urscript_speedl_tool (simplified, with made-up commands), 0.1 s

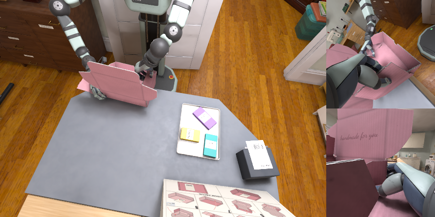R -242 751 482, 73 50 -46, -25 -42 -87, 47, tips 23 15 104, 17 75 105, 3 74 105, -10 69 102. L -48 649 517, 20 98 -2, 97 -20 -17, 10, tips 13 -17 105, 17 -37 102, 4 -42 103, -10 -41 102. Base. Camera 765, 4 88 47, 100 -5 0

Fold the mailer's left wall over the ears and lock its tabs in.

right: speedl(in_tool([0.000, 0.000, 0.000, 0.00, 0.00, 0.00]), a=5)
right: rq_move(66)
right: set_thumb([0.000, 0.000, 0.000])
right: set_index([0.000, 0.000, 0.000])
right: set_middle([0.000, 0.000, 0.000])
right: set_ring([0.000, 0.000, 0.000])
left: speedl(in_tool([0.000, -0.006, 0.060, -0.82, 0.00, -0.01]), a=5)
left: rq_move(255)
left: set_thumb([0.000, 0.000, 0.000])
left: set_index([0.000, 0.000, 0.000])
left: set_middle([0.000, 0.000, 0.000])
left: set_ring([0.000, 0.000, 0.000])
set_base([0.000, 0.000, 0.00])
